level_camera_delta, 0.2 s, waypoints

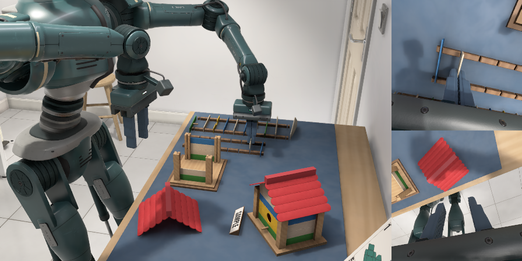R -130 433 856, 0 100 0, -39 0 -92, 40. L 166 626 1221, 1 100 0, -97 1 22, 1. Base. Camera 1513, 0 44 90, 100 1 0

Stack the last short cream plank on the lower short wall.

R500500500 L500468500500489500499 B500500500
